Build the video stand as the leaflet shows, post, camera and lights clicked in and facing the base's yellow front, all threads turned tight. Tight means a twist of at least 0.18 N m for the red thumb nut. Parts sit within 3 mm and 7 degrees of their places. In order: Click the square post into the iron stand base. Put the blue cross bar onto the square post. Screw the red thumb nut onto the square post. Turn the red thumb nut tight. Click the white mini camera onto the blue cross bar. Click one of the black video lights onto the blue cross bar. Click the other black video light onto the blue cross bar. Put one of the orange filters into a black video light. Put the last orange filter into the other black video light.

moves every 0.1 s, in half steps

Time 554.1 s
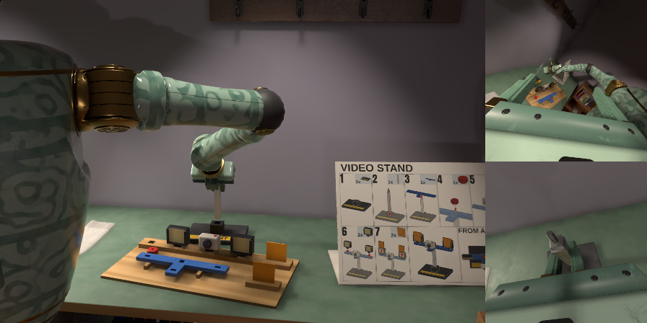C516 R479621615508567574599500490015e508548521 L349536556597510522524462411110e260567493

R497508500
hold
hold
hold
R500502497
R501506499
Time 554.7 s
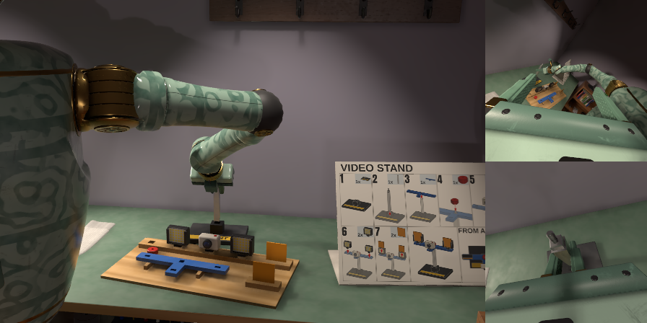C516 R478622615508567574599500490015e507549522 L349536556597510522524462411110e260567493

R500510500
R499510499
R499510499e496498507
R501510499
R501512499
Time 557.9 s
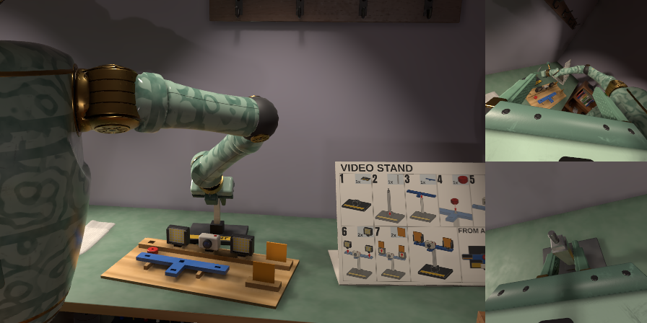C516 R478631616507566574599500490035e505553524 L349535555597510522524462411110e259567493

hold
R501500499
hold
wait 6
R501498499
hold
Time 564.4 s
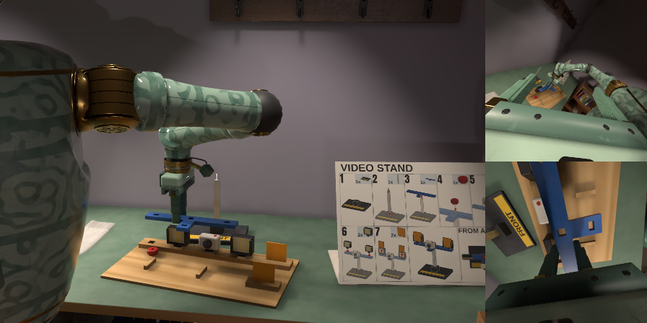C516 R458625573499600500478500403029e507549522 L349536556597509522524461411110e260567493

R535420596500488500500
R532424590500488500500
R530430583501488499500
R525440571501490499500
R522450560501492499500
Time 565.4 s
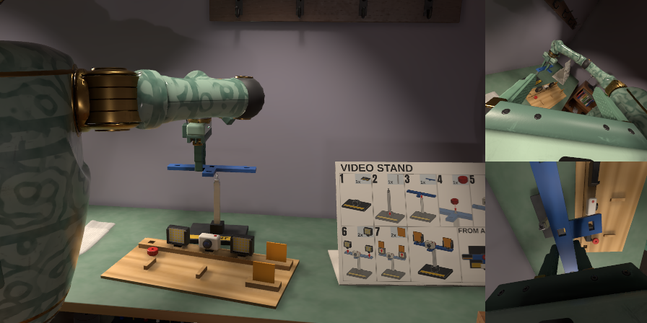C516 R468602600499600500490500400029e498543535 L349536556597510522524462411110e259568493

hold
hold
R506504524
R510510546499500499500
R510518552
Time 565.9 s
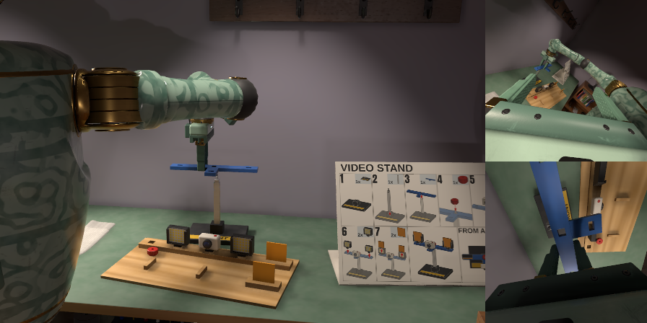C516 R469603605499600499491499400029e494544538 L349535555597510522524462411110e259567493

R510524543500500500500
R507528525
R503526508
R501516501
hold
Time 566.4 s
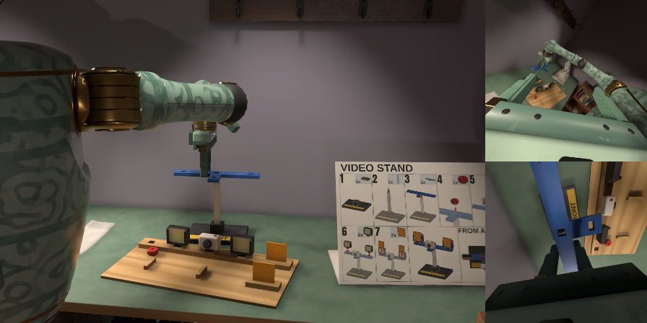C516 R471610611499600499490499400029e489548542 L349535556597510522524462411110e259567493

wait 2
R500498500
R500500500
R499502501
R500506500
R500510500
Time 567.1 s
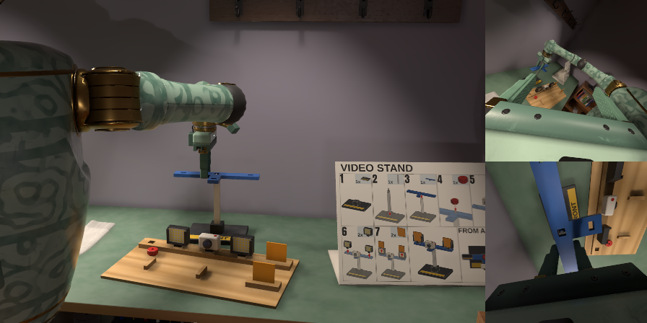C516 R470611612499600499491498400029e488548542 L349536556597510522524462411110e259568493

R501510499
R500510500
R501510499
R500510497
R500510497
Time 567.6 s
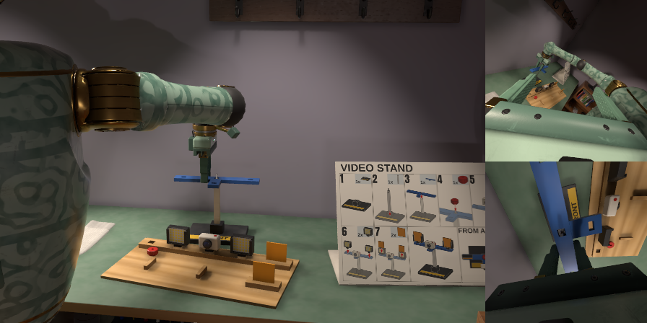C516 R470614612499600499491499400029e488550542 L349536556597510522524462411110e259568493

R500510500
R500510500
R500512497
R500498500
hold
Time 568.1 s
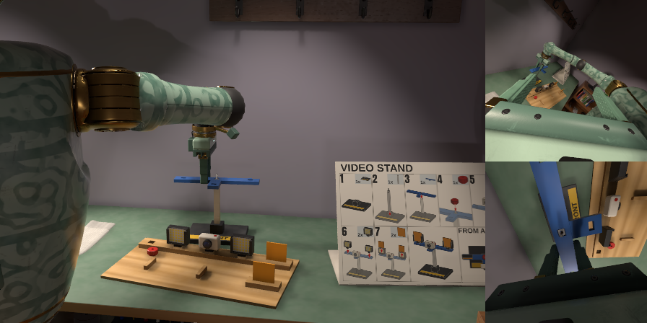C516 R470614612499600499491499400029e488550542 L349536556597510522524462411110e259568493

hold
hold
hold
hold
R500500497500500500521
hold
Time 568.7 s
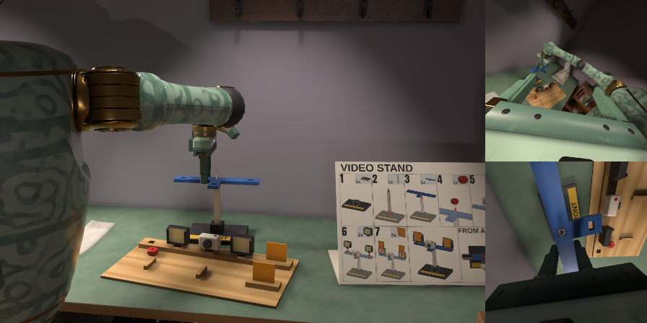C516 R470614612499600499491499400044e488550543 L349536556597510522524462411110e259568493

R501500499
hold
R500500500
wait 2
R493472499500500500497
R481448497
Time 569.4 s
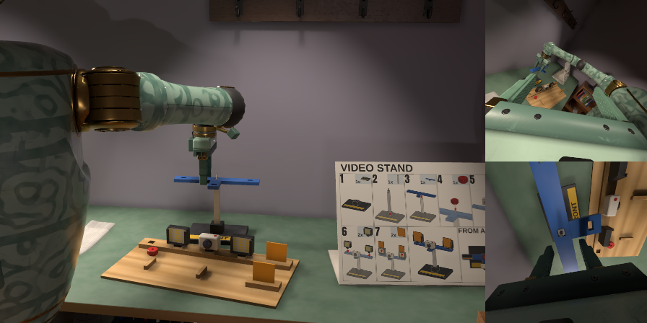C516 R470613612499600499491498400047e488549543 L349536556597510522524462411110e259568493

R464448474500496500500
R450468448500490500500
R442504424500486500500
R438534410500482500500
R438562407497478500500
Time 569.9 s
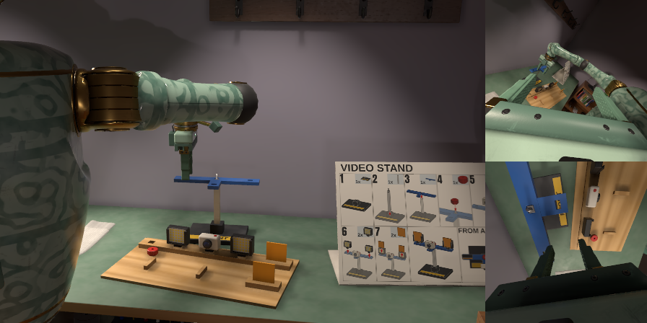C516 R457609598500600500500500400047e495547536 L349535555597509521523462411110e259568493

R438576416499474501500
R442586430499470501500
R450586442500468500500
R456580453500468500500
R462572461501472501500
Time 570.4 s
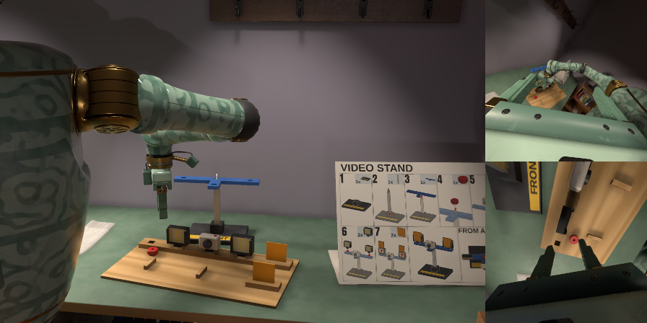C516 R444628581500600500523500403047e495557534 L349536555597510521524462411110e259568493

R470558468501478501500
R477546474500484500500
R486526485500490500500
hold
hold
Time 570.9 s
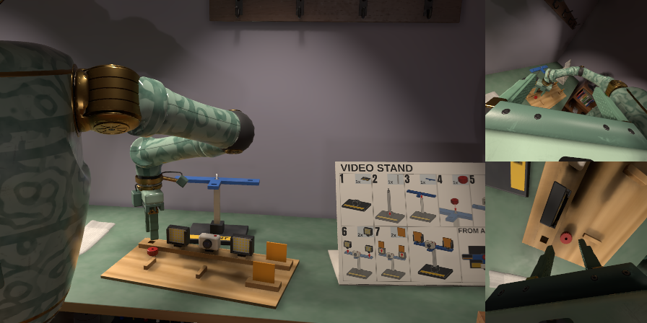C516 R438640575500600500538500408047e493562534 L349535555597510522524462411110e259567493

hold
R501518499e495502503
R499538499
R499546499
R499544499
R500536500
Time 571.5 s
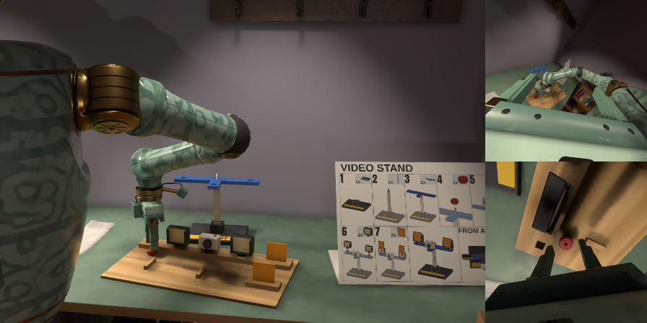C516 R438647575500600500538500408047e490565534 L349536556597510522524462411110e260567493

R501528499
R501516499
hold
R501516499
hold
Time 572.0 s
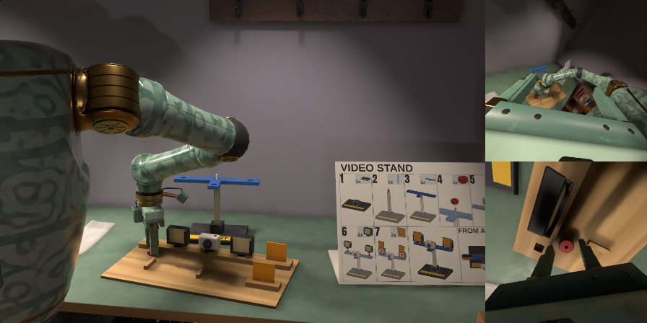C516 R437650575499600502538502407046e490566534 L349535555597509522524462411110e260567493

R503516497496500499460
R501516499496500499460
R501516496496500499462
hold
hold
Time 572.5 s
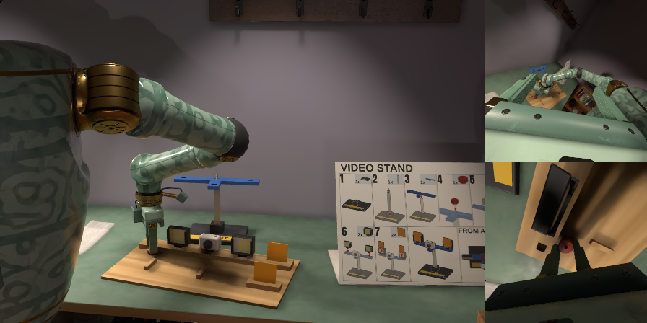C516 R437650576500600502538502407026e490566534 L349535555597509522524462411110e260567493

hold
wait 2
R501490496
R503462497494498500500
R509424508497492500500
R516400512500484500500
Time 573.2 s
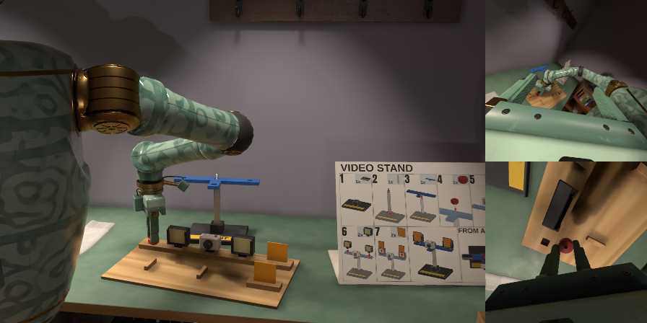C516 R438643576500600500540500408026e492563534 L349536556597510522524461411110e259567493

R522388520500476500500
R528382525500470500500
R533382529497466500500
R537386533499462501500
R549402541500450500500
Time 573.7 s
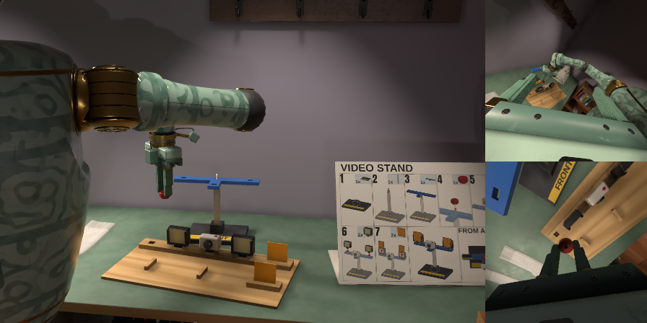C516 R447611583499600501567501426026e499550533 L349535555597509522523462411110e260567493

R560426550500440500500
R564456554500434500500
R564480554501432501500
R564494554501432501500
R564498554503434500500
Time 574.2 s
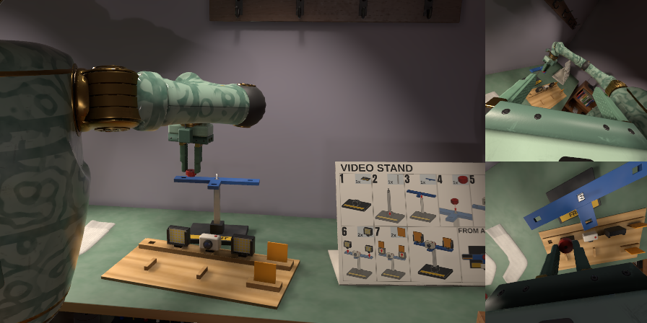C516 R464603598498600500597502476026e499547533 L349535555597510522524462411110e259567493

R561500552503438500500
R555500546503442500500
R548500540501450499500
R540500533501458499500
R531500525503468500500
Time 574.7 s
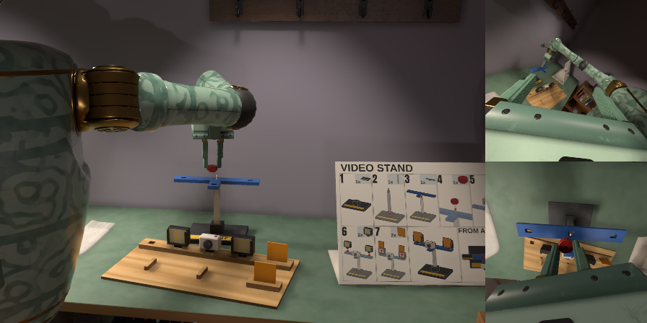C516 R476603608498600500598502519026e494549538 L349535556597510522524462411110e259567493

R524500518503476500500
R515500510501486499500
hold
hold
hold
hold
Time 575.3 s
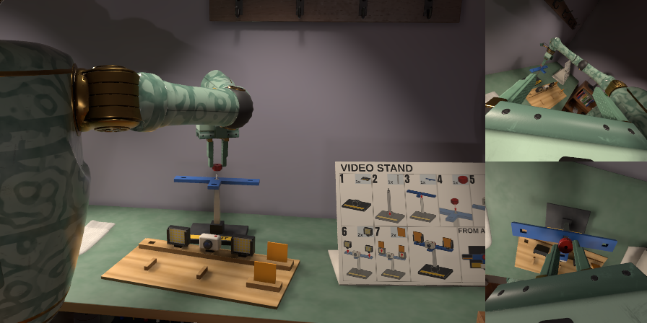C516 R479603611498600501595502530026e492550539 L349535555597510522524462411110e260567493

R499500499
R496502499501500499500
R497506500
R500510500
R500510500
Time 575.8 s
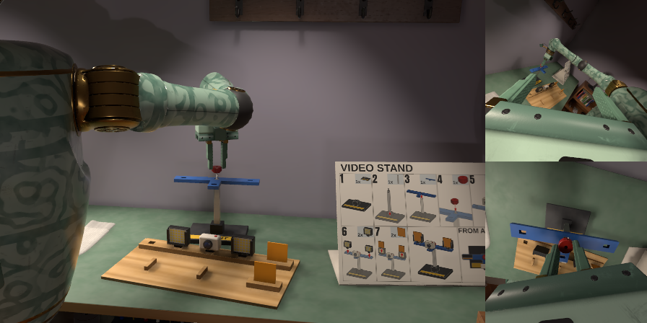C516 R479604611499600501595501530026e492550539 L349536555597509522524462411110e260567493

R500510497
R500510497
R501512499e501500499
R500512500e500498500
R500510500
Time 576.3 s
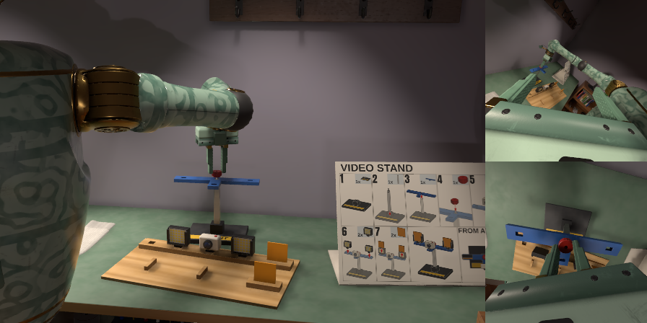C516 R479607611499600501595501530026e492551539 L349536556597510522524462411110e259567493

R499510499
R500510497
R500498500
hold
hold
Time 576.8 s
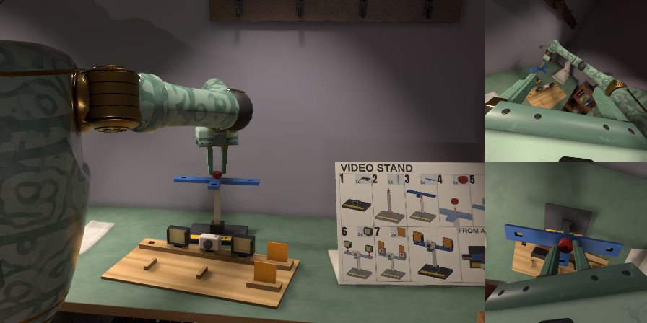C516 R479608611499600501595501530026e492551539 L349536556597510522524462411110e259567493

hold
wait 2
R499500499500516500500
R499502499500536500500
R500502500499568501500
R500502500499594501500
